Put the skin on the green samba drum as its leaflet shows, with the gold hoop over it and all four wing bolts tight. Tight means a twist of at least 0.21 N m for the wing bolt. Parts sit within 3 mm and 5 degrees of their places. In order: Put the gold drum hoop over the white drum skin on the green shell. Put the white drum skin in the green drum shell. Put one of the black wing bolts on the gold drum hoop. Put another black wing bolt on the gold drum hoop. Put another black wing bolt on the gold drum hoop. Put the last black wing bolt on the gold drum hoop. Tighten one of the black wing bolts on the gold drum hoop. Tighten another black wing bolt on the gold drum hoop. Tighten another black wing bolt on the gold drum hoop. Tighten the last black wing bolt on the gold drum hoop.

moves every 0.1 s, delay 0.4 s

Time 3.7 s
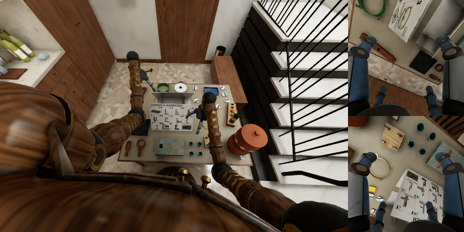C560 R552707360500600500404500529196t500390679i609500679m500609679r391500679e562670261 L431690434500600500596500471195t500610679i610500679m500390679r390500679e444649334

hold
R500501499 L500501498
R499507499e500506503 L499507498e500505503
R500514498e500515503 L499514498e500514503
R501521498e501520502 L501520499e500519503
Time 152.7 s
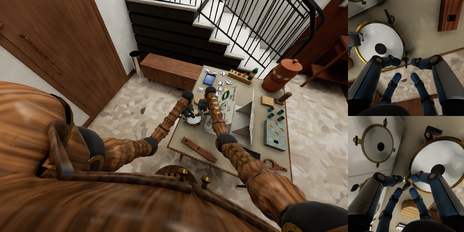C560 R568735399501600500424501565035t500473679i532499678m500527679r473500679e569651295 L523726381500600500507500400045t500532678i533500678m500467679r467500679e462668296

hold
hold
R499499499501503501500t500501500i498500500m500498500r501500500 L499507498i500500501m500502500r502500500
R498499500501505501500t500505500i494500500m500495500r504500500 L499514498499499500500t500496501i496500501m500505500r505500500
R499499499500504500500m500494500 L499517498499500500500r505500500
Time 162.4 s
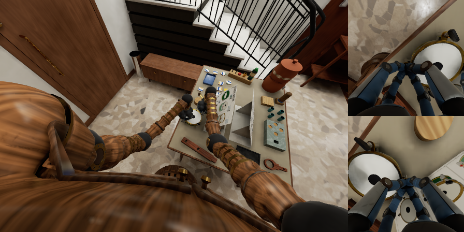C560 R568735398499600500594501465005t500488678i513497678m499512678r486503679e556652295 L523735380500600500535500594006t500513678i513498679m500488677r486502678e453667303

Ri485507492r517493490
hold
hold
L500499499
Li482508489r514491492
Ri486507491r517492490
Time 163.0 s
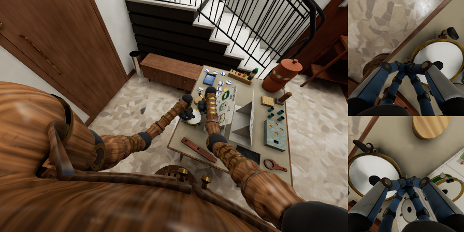C560 R568735398499600500593501464005t500488678i513498678m499512678r486502679e556651295 L523736380500600500536500593006t500513678i514498679m501487677r486502678e452667304

hold
Rt500508496i491504495m502489494r511496494 Lt500493496i488504493m499510494r509496495
R501498499500499499500t500502499i498501499m500497499r503499499 L500498498501499500500t500498499i497501499m500503499r502499499
R501498500500498499500t500499500i501500500m500501500r499500500 L499497498501498500500t500501500i501500500m500499500r499500500
R501498499500498499500t500499500i501500500m500501500r499500500 L499498498500498500500t500501500i501500500m500499500r498500500
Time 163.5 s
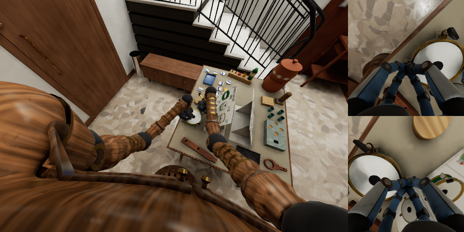C560 R568735399499600500593501464005t500488678i513498678m499512678r486502679e556651295 L523736380500600500536500593006t500513678i514498679m501487678r486501678e452667304

R501499499501498500500t500498499i502501500m501502499r499500499 L499498499500498500500t500501499i502500499m499498499r498499499
R500499499501498500500t500498499i502501500m501502499r498500499 L499498499500498500500t500502499i502500499m499497499r497499499
R500499499500492500500t500493499i507501500m501508500r493499499 L500499499500492500500t500507499i508501499m499492500r493498500
R500499499500474500500t500488500i513502500m502515500r488498500 L500499499500474500500t500513500i511501500m499488501r486498501
R500499499500457500500i511502500m501512501r491498501 L500499499500458500500i510502501r490499502
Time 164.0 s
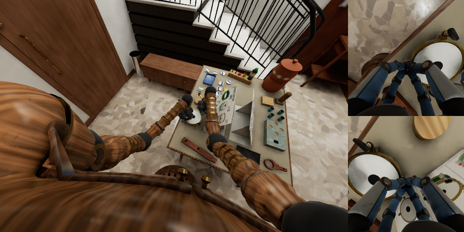C560 R568735399500600500594500467010t500485679i515497679m498514679r484503679e556651295 L523735380500600500534500594010t500515679i516498679m501486678r484503678e452667303

R500499498500452500500m501506501 L500499499500452500500t500505501m500494501r495499501
R500499498500452500500 L500499499500452500500
R501499498500452500500 L500499499500452500500
R500499499499453500500 L500500499500452500500
R500499499499453500500 L500500499500453500500
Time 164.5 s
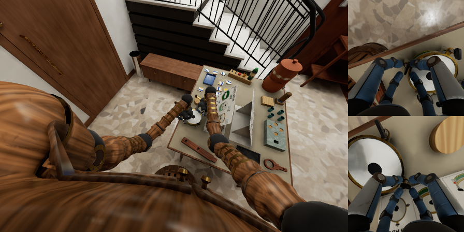C560 R568735399500600500599500513035t500473678i526499678m500527678r473501679e558652295 L523735380500600500488500599035t500528678i526499678m500474678r472501678e454667302

R500499499500452500500 L500499499500453500500
R500499499500452500500 L500499499500452500500
R500499499500453500500 L500499499500452500500
R500499499500453501500 L500499499500453500500
R500499498500453500500 L500499499500453500500
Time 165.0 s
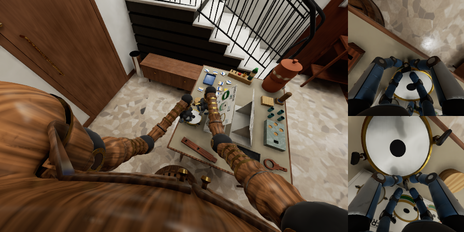C560 R568735399501600500550500587036t500472678i528500679m500528679r473500679e562652295 L523735380500600500413500550035t500528679i528500679m500473678r472500679e457668299

R500499499500453500500 L500499499500453500500
R500499499499452500500 L500499499500453500500
R500499499500452500500 L499500499500452500500
R499499499500453500500 L499500499500452500500
R500499499500454500500 L500499499500453500500
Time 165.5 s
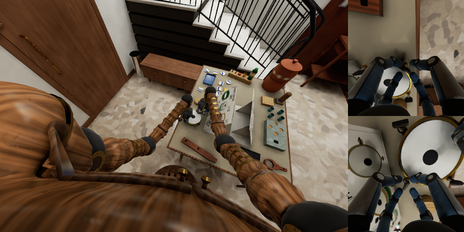C560 R568735399501600500461500592036t500472678i528500679m500528679r473500679e567652294 L523735380500600500408500461035t500528679i528500679m500473678r472500679e459668297

R500498499500467500500 L500499499501468500500
R501499499500486500500 L500499499501487500500
hold
L499499499
hold
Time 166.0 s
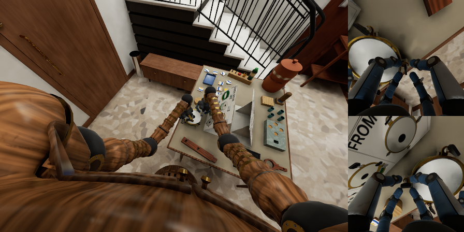C560 R568735399501600500404501528036t500472678i528500679m500528679r473500679e571651295 L523735380500600500472500404035t500528679i528500679m500473678r472500679e461669296

hold
R499498498500502501500t500503500i497500500m500496500r504500500 L500499499499502500500t500497500i496500500m500503500r503500500
R499498498500503501500t500504500i496500500m500495500r505500500 L500499499499504499500t500496500i495500500m500504500r504500500
R500499499500503500500t500504500i495500500m500495500r506500499 L500500499500504499500t500496500i495500500r504500500
R500499499500502500500t500504500i495500500m500495500r506500499 L500500498500504500500t500496500i495500500m500504500r505500500
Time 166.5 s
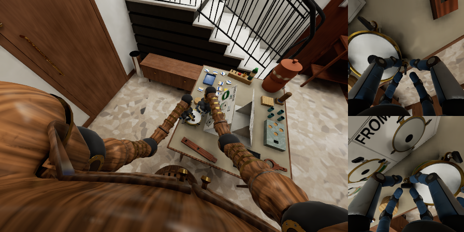C560 R569735399501600500403501522036t500472678i528500679m500528679r473500679e572651295 L523735380500600501477500403035t500528679i528500679m500473678r472500679e461669295

R499499499500502500500t500504500i495500500m500495500r505500500 L500499499500503500500t500496500i495500500m500504500r505500500
R499499499500505500500t500504500i495500500m500495500r504500500 L500499499500505500500t500496500i494500500m500504500r505500500
R500499499500521500500t500504500i495500500m500495500r505500500 L500500499500521500500t500496500i494500500m500504500r505500500
R500499499500538500500t500504501i495500500m500494500r505500500 L500500499500538500500t500496500i494500499m500504500r505500500
R499500498500546500500t500504501i499501500m500494500r500499500 L499500499501546500500t500496500i500501499m500505500r501500500
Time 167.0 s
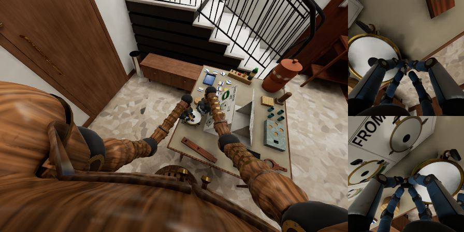C560 R568735399500600500404500527024t500478678i522500679m500522679r480500679e572651295 L523735380500600500471500404025t500522679i522500679m500478679r477500679e461669296

R500500498500548500500t500505500i500501499m500494499 L499500499501547500500t500495500m500505500r500500499
R500500499500548500500t500506499m500496499 L499499499500547500500t500495500m500505500
R500500499500547500500t500503499i498501499m500498499r502499499 L500499499500547500500t500495500m500505500
R500499499500548500500t500505497i490502496m500492496r509498496 L500499500500548500500t500501500m500503500
R499499499500549499500t500509494i483502492m500485491r516498492 L500499500500549500500t500496497i492501496m500506496r508498496
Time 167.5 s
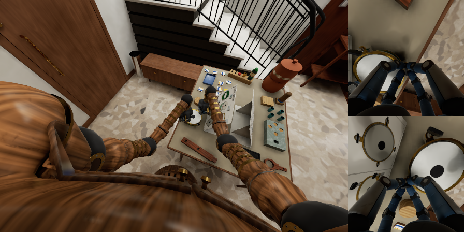C560 R568735399499600500435500576011t500484680i519499680m500514680r483501680e569652295 L523735380501600500423500437013t500516679i518499679m500484679r482501680e460669296

R500499499500549499500t500512492i480502489m501481488r519498489 L500499499501549500500t500491494i485502492m499512492r514497493
R500498499500549500500i484503491 L500499499501549500500t500487493i481501490m499516489r519497490
R500498498500550500500i486504492r516497491 L501498499500549500500t500488493i484502491r516497491e494497510
R499498498500550500500 L501498499500549500500i486503492r513497492
R499498499500550500500t500511494i487505492r516496491 L500498499501549500500i486504492m498516490
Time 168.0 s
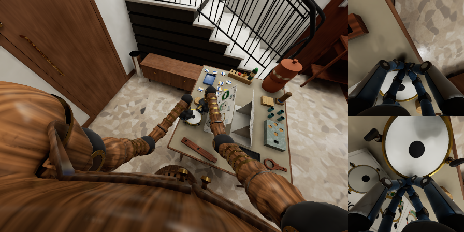C560 R568735399500600500522500598005t500487678i515498678m499512679r485502678e565652294 L523736380500600499403500524006t500513679i518499679m501488679r482502678e458668298

R499498499500550500500 L500498499501549499500r512496493
R499498499500549500500 L500498499500549500500
R499498499500549500500 L501498499500550500500
R499498499500547500500 L501498499500547500500i487505492
R499498499500531499500i487506492r515495491 L500498499500530499500
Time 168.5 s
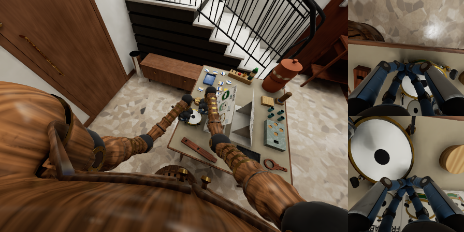C560 R568735399500600500593500538005t500488678i514497678m499512679r486502678e560652295 L523736380500600500462500593004t500512678i515497677m501488678r485503677e455668300

L500498499500511499500
R499497499501501500500
Lt500492496i492506496m497511494r506495497
Lt500491495i490507495m497513493r508495496
Rt500509495i489504494m502485491r512496493 Lt500492495i491504495m498511493r507496496
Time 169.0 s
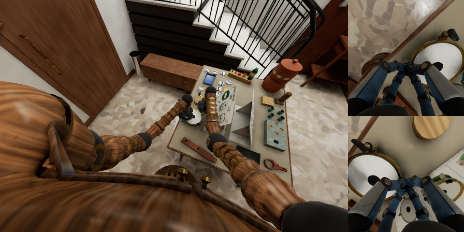C560 R568735398500600499593500464005t500488678i514498677m499512679r486502678e556651295 L523735380500600499535500594004t500512678i515497677m501488678r485502677e453667303

Rt500503498i496502498m501494497r505498498 L500499499501499500500t500497498i496502498m499505497r503499498
R500499499500499500500t500499500i501500500m500501500r499500500 Lt500501500i500500499m500500499r500501500
R500498498500498500500t500499500i501500500m500501500r499500500 L500498499500499501500t500501500i501500500m500499500r499500500
R500498498500498500500t500499500i502501500m500502500r498500500 L500498499500498501500t500502500i502500500m500499500r498500500
Rt500498499i502501499m500502499r498499499 L500499499500498500500i502501500m499498500r497499500
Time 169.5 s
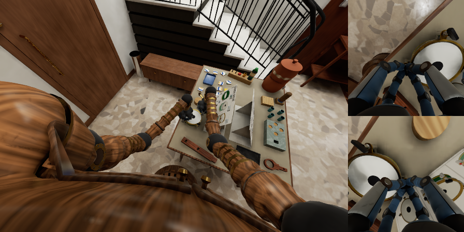C560 R568735399500600500594500465005t500488678i515497678m499512679r486502678e556652295 L523735380500600500535500594005t500512678i515497678m501488678r485502677e452667303

R500499499500496500500t500494499i505501499m500506499r495499499 L500499499500496500500t500506500i505501500m499494500r494499500
R500499499500479500500t500487500i511502501m501513500r489498500 L500499499500480500500t500512500i511502501m498486500r488499501
R500499499500461500500i511502502r489498501 L500499499500461500500t500511500i511502501r490498501
R501499498500453500500i507501502r493498502 L500500499500452500500i506502501m499492500r494498501
R501499498500452500500r498499501 L500500499501452500500t500503500
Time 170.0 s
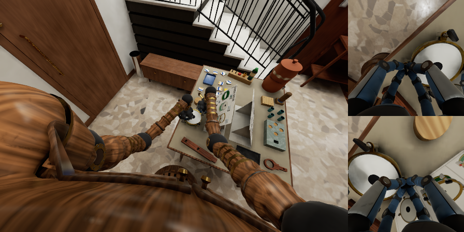C560 R568735399500600500595500468011t500484678i517497677m499515679r483503678e556652295 L523735380500600500532500595011t500515678i518497678m502485679r482502677e453667303

R501499499500452500500i500501500 L500499499501453500500
R500499499500453500500 L500499499500453500500
R500499499500453501500 L500499498500452500500
R500500499500452501500 L500499499500452500500
R500499499500452500500 L499499499500453500500
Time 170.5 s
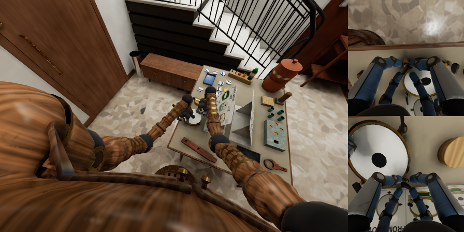C560 R568735399500600500590500543036t500472679i528499679m500527679r472500679e559652295 L523735380500600500457500590036t500527678i528500679m500472678r472500678e455668301

R500499498500453500500 L499499499500453500500
R500499498500453500500 L500499499500453500500
R500499499500453500500 L500499499500452500500
R500499499500453500500 L500500499500452500500
R500499499500453500500 L500500499501453500500
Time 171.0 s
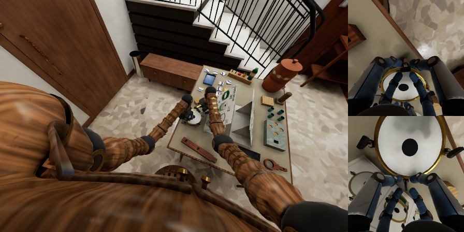C560 R568735399500600500520500598036t500472679i528500679m500528679r472500679e564652294 L523735380500600500402500521036t500528678i528500679m500472678r472500678e458668298

R500499499500452500500 L500499499501453500500
R500498499500452501500 L499499499500453499500
R500499499500453500500 L500499499500453499500
R500499499500462500500 L500499499500462500500
R500499499500481500500 L500499499500481500500
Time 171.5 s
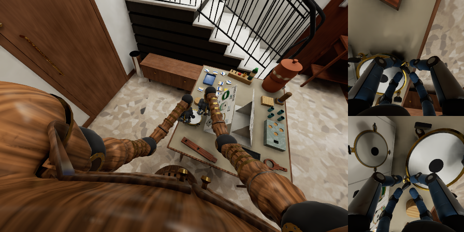C560 R568735399500600500435500576036t500472679i528500679m500528679r472500679e568652294 L523735380499600500424500435036t500528678i528500679m500472678r472500678e460669297

L500499499500495500500
hold
hold
R500498499500500500500t500504500i495500500m500495500r505500500 L499499499500500500500t500496500i495500500m500504500r504500500
R500499499500499500500 L499499499500499500500
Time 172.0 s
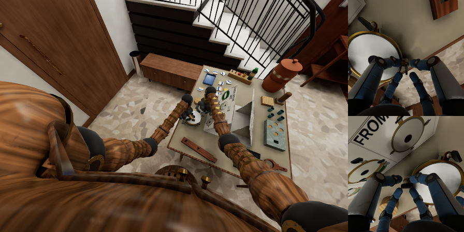C560 R568735399500600500403500523036t500472679i528500679m500528679r472500679e572651294 L523735380500600500477500403036t500528678i528500679m500472678r472500678e462669295

R500499499500498500500t500504500i495500500m500494500r505500500 Lt500496500i495500500m500504500
Rt500504501i494500500m500494500r506500500 L499500498500499500500t500496501i495500500m500504501r504500501
Rt500504501i495500500m500494500r506500500 Lt500496501i495500500m500504501r504500501
R500499499500504500500t500505500i494500500m500494500r506500500 L500499499500504500500t500495500i495500500m500505500r505500500
R500499499500521500500t500506499i494500499m500494499r506500499 L500499500500521500500t500494500i494500500m500506500r506500500
R500499499500539500500t500506499i494500499m500494499r504500499 L500500499500539500500t500494500i494500500m500506500r506500500
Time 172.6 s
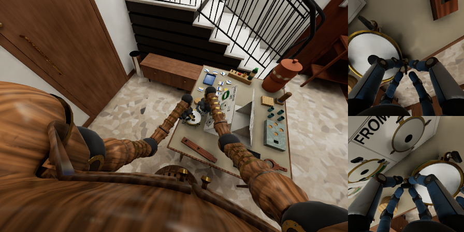C560 R568735399500600500402500521028t500476679i523500679m500523679r477500679e572651295 L523735380500600500478500402029t500524678i524500679m500476678r476500678e462669295

R499499499500546500500t500505500i499500499m500494500r501499499 L500500499500546500500t500494499i499501499m500506499r501500499
R499499499500547500500t500505500m500499500 L499499499500547500500t500494499i500501499m500507499r500500499
R499500499500547500500t500502499i492501497m500495497r507499497 L499499499500547500500t500499500m500506500
R500499499500547500500t500506496i485502493m501489493r515499493 L500499499501547500500t500497498i492502497m500505497r507499497
R500499499500547500500t500510493i479503489m501483489r520498489 L500499499501548500500t500493495i485503492m500511492r515498493
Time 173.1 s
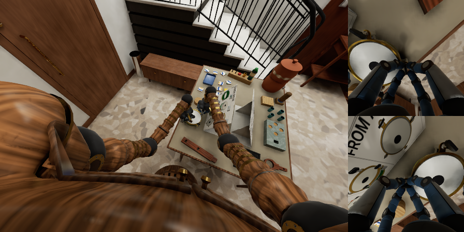C560 R568735399500600500414500550012t500484679i517500680m500515679r483501680e570651295 L523735380500600500449500414014t500516679i518499680m500483680r481500680e461669296

R500499499500548499500t500511493i481503489 L499499499500548500500t500488493i479503489m500516489r520498490
R500498499500548499500 L499498499500547500500t500489493m499517489
R500498499500547500500i483505490r516497490 L500498499500547500500i482504490r514497492e494497510
R500498499500547500500r516496490 L500498499500547500500i483505490r514496492
R500498499500547499500 L499498499500547500500
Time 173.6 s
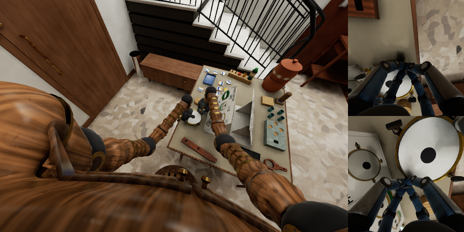C560 R568735399499600500486500599006t500487678i514497679m499512678r486502678e566652295 L523736380500600500401500487006t500512678i516498679m501487679r484502678e459669297

R500498499500547499500 L500498499501547500500
R500498499501547500500 L500498499501547500500
R501498499501547500500i484507490 L500498499500547500500i484506490r513495492
R500498499500547499500 L499498499500547501500
R500498499500547499500 L499499499501547500500
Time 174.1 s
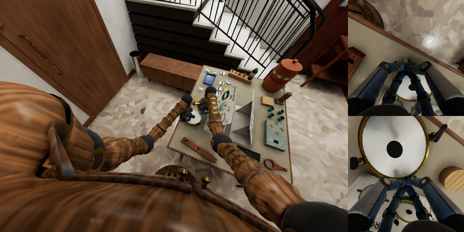C560 R568735398500600499570501571006t500487678i514497679m499512678r486502678e562652295 L523736380500600500429501571005t500512678i514497678m500487678r486502678e456668299

R500498499500544500500r516495491 L499499498500544500500
R500498499500527500500 L499498499500527500500i484507491r513493493
L499498499500509500500
hold
Ri485508491m503485491
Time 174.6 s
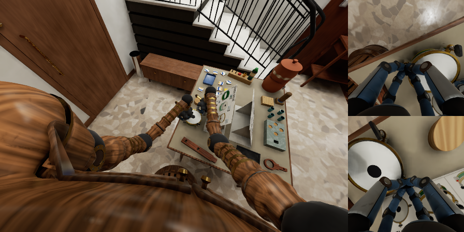C560 R568735398500600500599500488006t500487678i514497678m499512678r486502678e557652295 L523736380500600500512500599005t500512678i514498678m501488678r486502678e453668301

Rt500508495i488504493m502488493r512496493 Lt500492495i487504493m499513492r510496494
Rt500503499i496502498m501496498r504499498 Lt500497499i496502498m500504498r503498499
R501498499501499499500t500499500i501500500m500501500r499500500 L500498499500498500500t500501500i501500500m500499500r499500500
R501498499501498499500t500499500i501500500m500501500r499500500 L500498499500497500500t500501500i501500500m500499500r499500500
Rt500499499i502501499m500502499r499500499 Lt500501499i501500499m499498499r498499499
R500499498500498500500t500498499i502501499m501502499r498500499 L500499498501498500500t500502499i502500499m499498499r498499499
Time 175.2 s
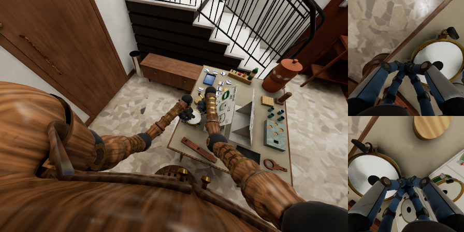C560 R568736398500600500594500465006t500487678i514498678m499512678r486501678e556651295 L523736380500600500536500593005t500512678i515498678m501488678r486502678e452667302

R500499498500494500500t500495500i506501500m501507500r495499500 L500499499501495500500t500506499i506501500m499493500r494499500
R500499499500477500500t500487500i513502501m501513501r489499500 L500499499500478500500t500513500i511502501m499487501r486498501
R500499499500460500500t500490501i511502501m501512501 L500499499500459500500r488498501
R500499498500453500500i507502501r493499501 L500499499500452500500t500506501r494498501
R500499498500452500500r497499501 L500499499500452500500
